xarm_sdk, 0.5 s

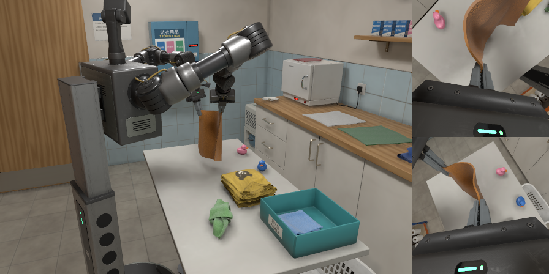R 515 -66 1134, 34 50 -80, 82 -57 -1, 3. L 517 113 1078, 9 -28 -96, -95 -30 0, 3. Base. Camera -433 -1229 1533, 56 76 -34, 80 -60 -2
right.set_servo_cartesian([515.1, -65.5, 1133.9, -179.1, -36.9, 54.4])
right.set_gripper_position(20)
left.set_servo_cartesian([517.2, 113.2, 1077.6, 179.9, -17.0, -72.5])
left.set_gripper_position(22)
base.move(0.0, 0.0, 0.0)

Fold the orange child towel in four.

right.set_servo_cartesian([511.9, -66.5, 1115.4, -179.3, -37.5, 72.2])
right.set_gripper_position(0)
left.set_servo_cartesian([513.6, 134.2, 1086.6, 179.9, -8.4, -81.1])
left.set_gripper_position(0)
